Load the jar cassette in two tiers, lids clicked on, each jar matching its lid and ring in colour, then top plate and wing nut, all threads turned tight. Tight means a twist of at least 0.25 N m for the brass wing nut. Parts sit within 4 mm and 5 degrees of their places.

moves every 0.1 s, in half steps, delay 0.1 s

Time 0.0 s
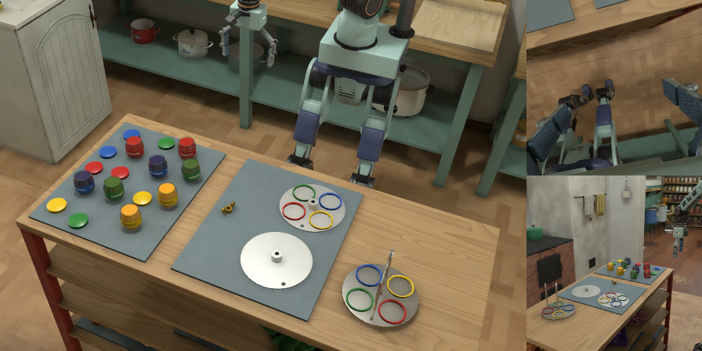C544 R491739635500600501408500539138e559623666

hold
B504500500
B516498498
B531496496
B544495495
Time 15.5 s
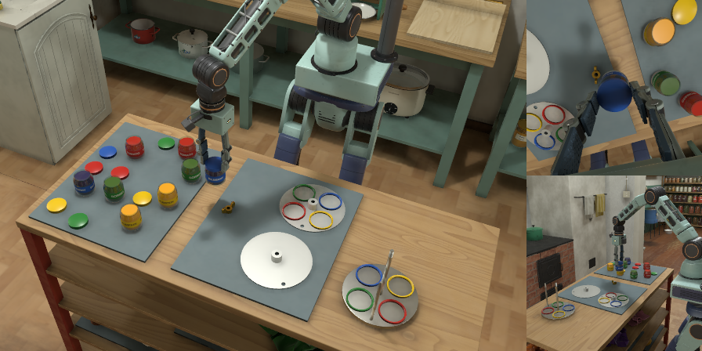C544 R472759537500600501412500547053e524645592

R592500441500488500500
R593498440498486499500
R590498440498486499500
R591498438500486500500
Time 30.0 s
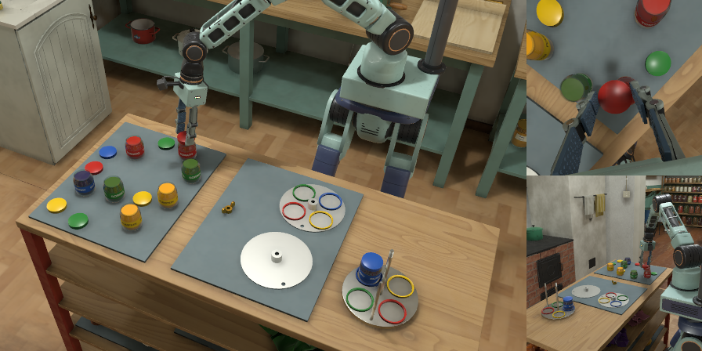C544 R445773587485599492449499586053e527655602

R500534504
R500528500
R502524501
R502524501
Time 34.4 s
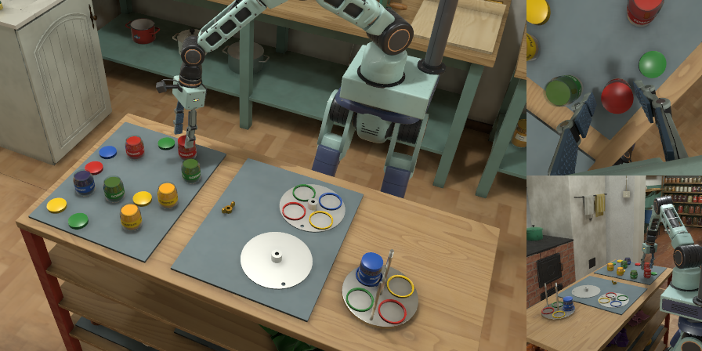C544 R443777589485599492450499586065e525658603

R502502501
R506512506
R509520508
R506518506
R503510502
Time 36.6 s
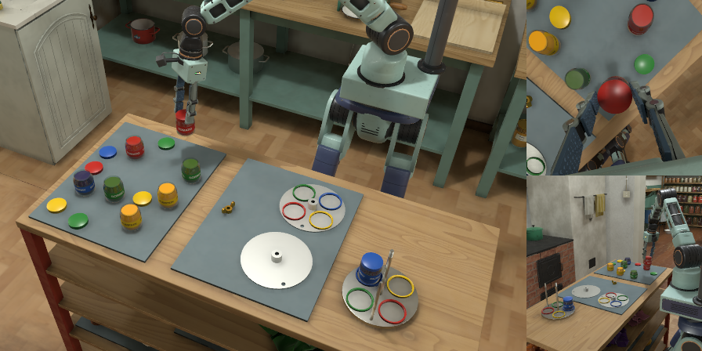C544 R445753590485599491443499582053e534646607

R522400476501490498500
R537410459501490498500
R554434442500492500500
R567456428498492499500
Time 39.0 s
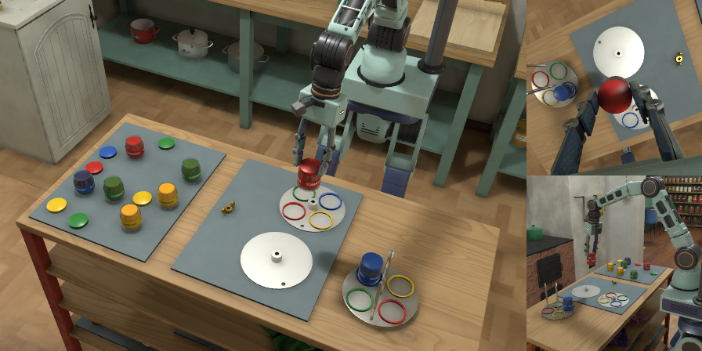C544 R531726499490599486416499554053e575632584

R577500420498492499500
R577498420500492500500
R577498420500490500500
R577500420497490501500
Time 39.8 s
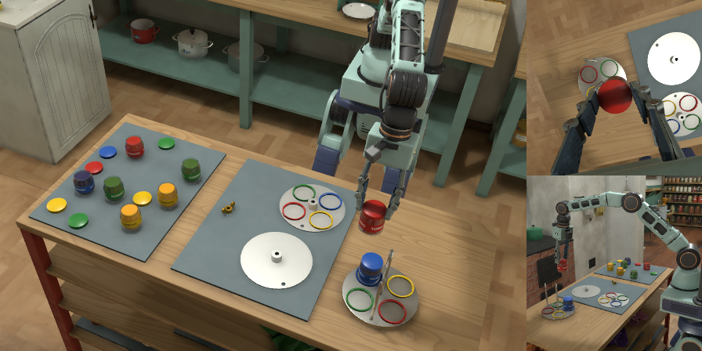C544 R564726464492599485409499542053e583650560

R564540429498492499500
R555564440497492501500
R537584459497490501500
R520598475498490499500
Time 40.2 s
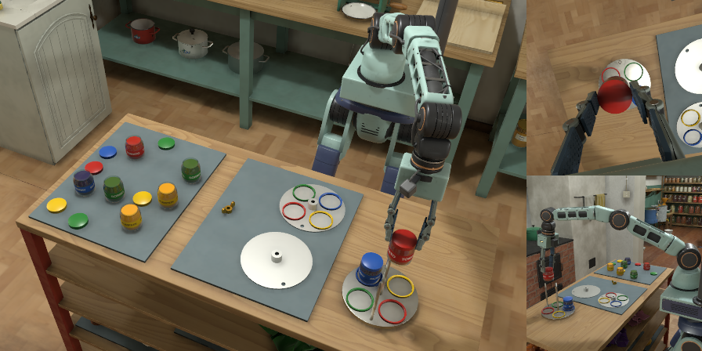C544 R578735449493599485407499536053e589669547

R506604490498492499500
R502606497498492499500
R500602500500492500500
R499598502500492500500
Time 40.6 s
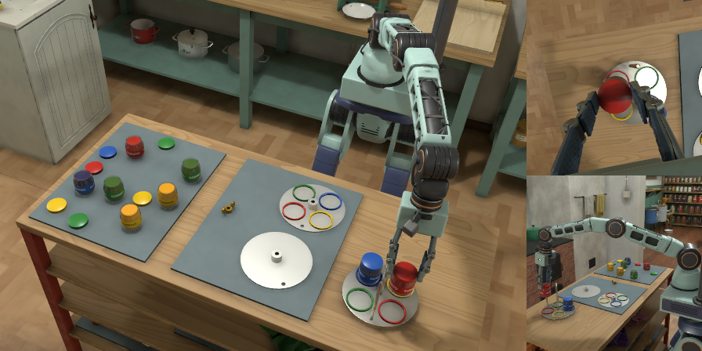C544 R581758445495599484404500530053e589677544

R499580502499494502500
R499554502
R500534500500498500500
R500524500
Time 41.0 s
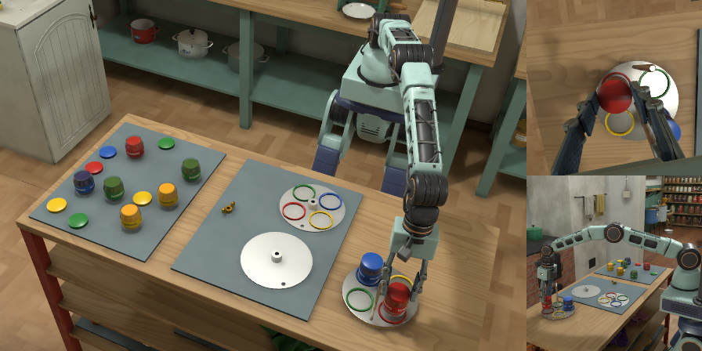C544 R581775446495598484403499526053e589683542

R500514500
R500508500
R500504500
hold
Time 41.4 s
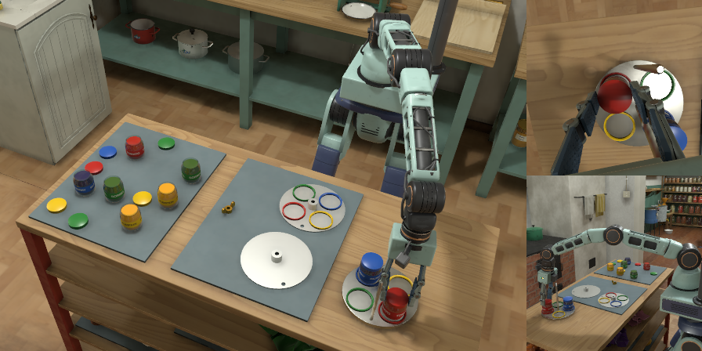C544 R581780445495599484403499525053e588685541

hold
R500502500500500500514
hold
hold
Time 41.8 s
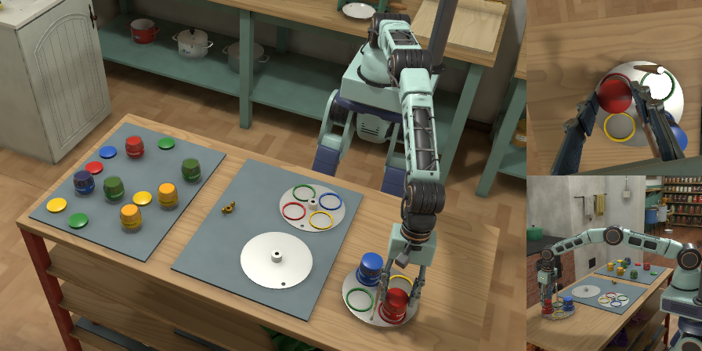C544 R581780445495599484403499525057e588685541

hold
hold
hold
R500488500
R500466500500502500500
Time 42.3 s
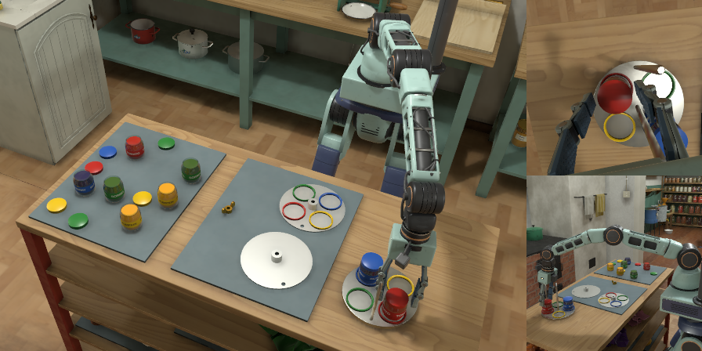C544 R581780445495599484403499525067e588686541

R495440504499506502500
R486416508499510502500
R471406517499514502500
R450414528498516503500
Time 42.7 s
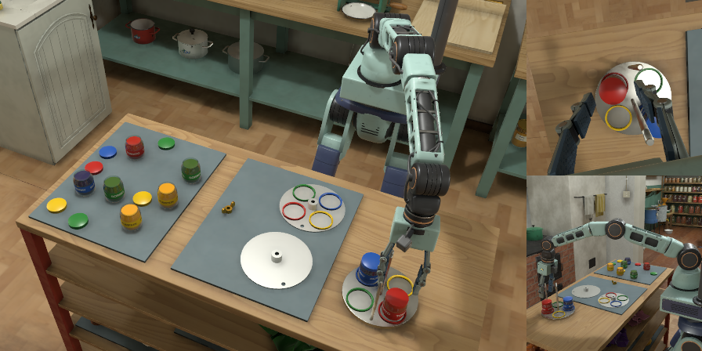C544 R578765446493598483405499530067e589678543

R432432538498516503500
R420448547498516503500
R412468552499516502500
R409482553499516502500
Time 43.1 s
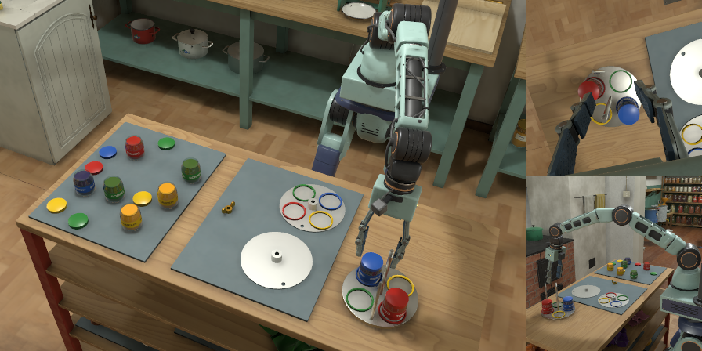C544 R563751455489598482409497542067e585662551

R405490552498516503500
R407496553498516503500
R407500553498516503500
R404500554498516503500
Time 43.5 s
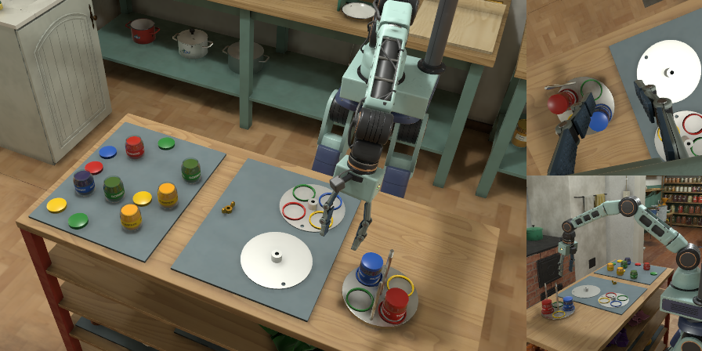C544 R543750467485597482415497553067e578653559

R406500555498516503500
R408500554498516503500
R407500553498516503500
R405500552498516503500
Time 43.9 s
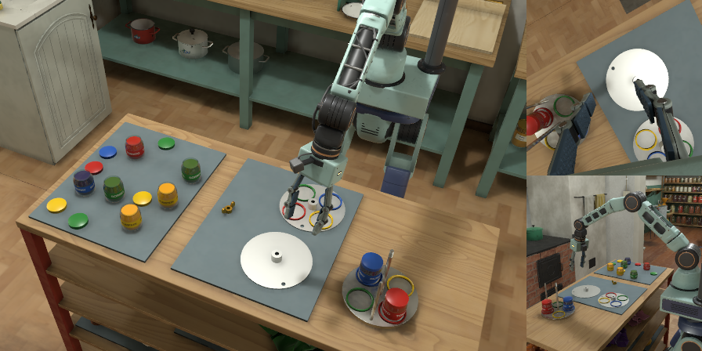C544 R522750479480596482422496563067e572649565

R407500553498516503500
R406500555498516503500
R406500555498516503500
R406500555498516503500
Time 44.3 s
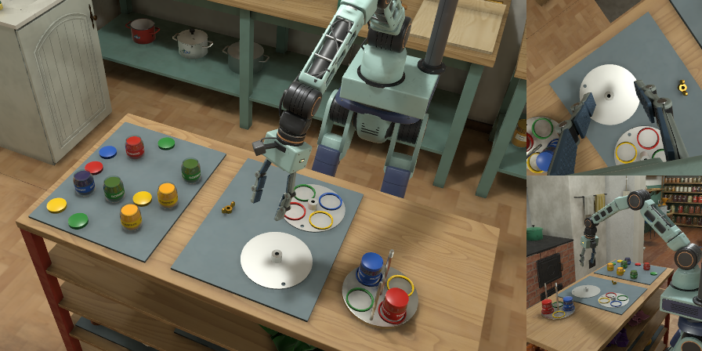C544 R502749491476595482430496572067e565647569

R407500553498516503500
R407500553498516503500
R406500555498516503500
R406500555498516503500
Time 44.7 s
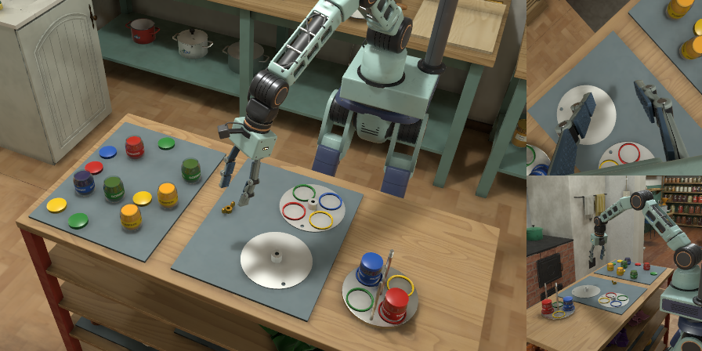C544 R481750503472595484439496579067e557648573

R404500554498516503500
R407500553498516503500
R406500555497516505500
R407498553495516504500
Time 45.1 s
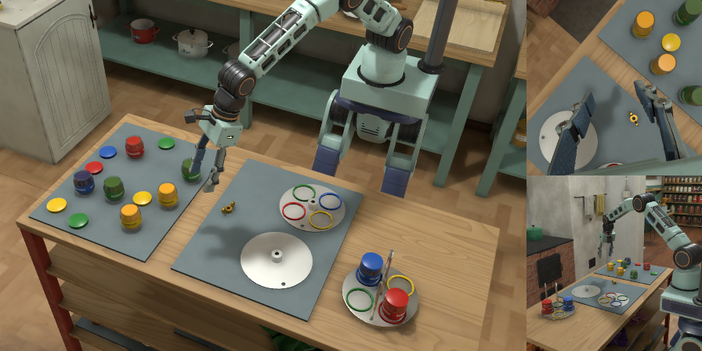C544 R461750515468594486450496586067e548652576

R407502553496516502500
R407504553498516503500
R407512553497516505500
R409522553497516505500
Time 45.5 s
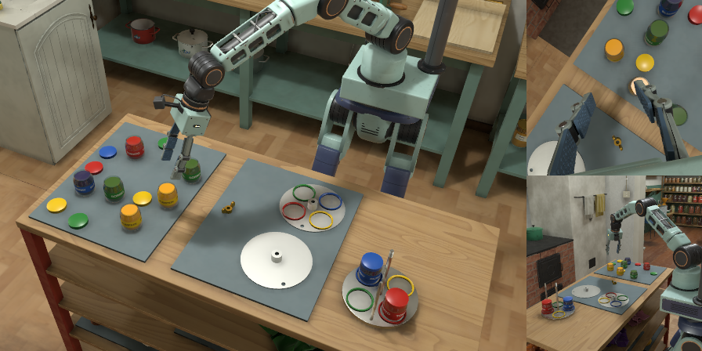C544 R440750527465593488461497592067e538659579

R415538551498516503500
R420554547498516503500
R435570538497516505500
R453586527497516505500
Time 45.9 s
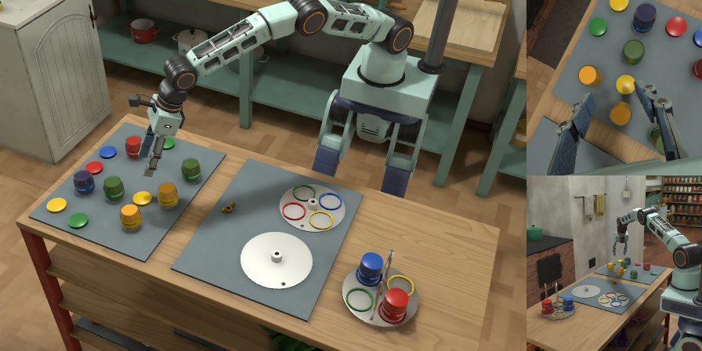C544 R422760538462592491472498596067e527672582

R472584516497514505500
R486568508498510503500
R496542502499506502500
R500518500
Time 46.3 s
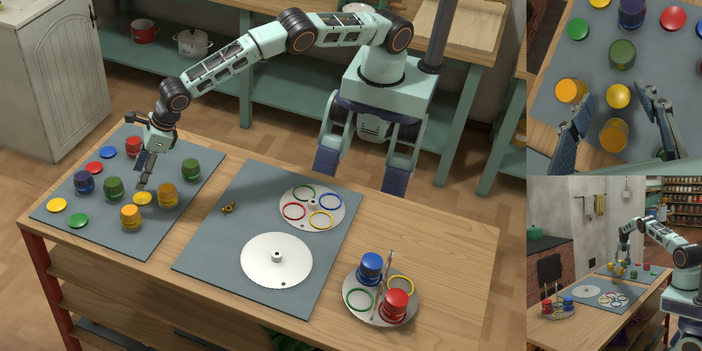C544 R417776541459591493481499598067e522684581

hold
hold
hold
R498518499
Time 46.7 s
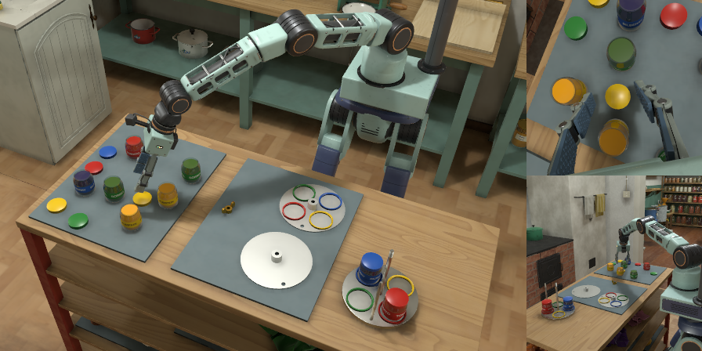C544 R417777541459591493481499598067e522685581

R498536499
R500552500
R501554498499500502500
R500546500
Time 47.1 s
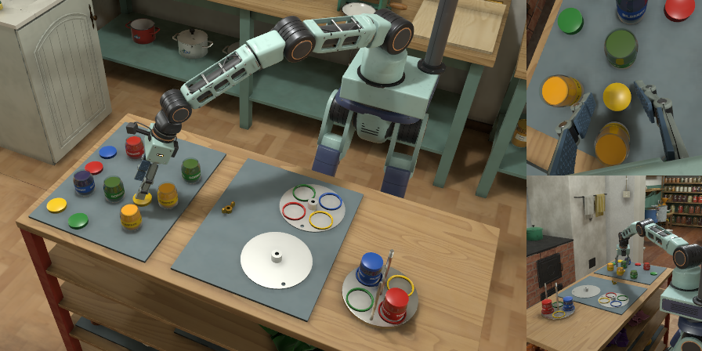C544 R417785541459591493481499598067e521690581

R500536500
R500522500
R500516500
R498510499
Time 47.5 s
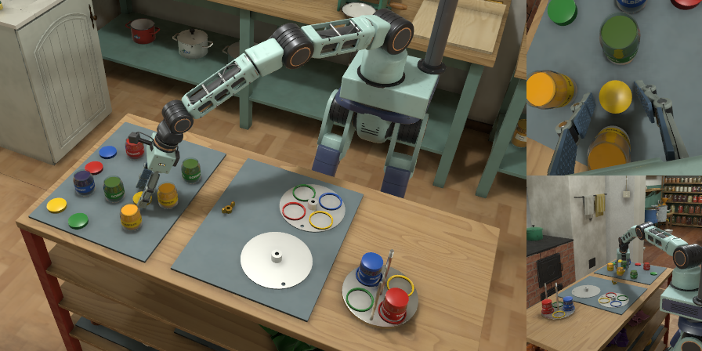C544 R417792541458591493481499598067e520695580

R500508500
R500504500
hold
R500500500500500500473
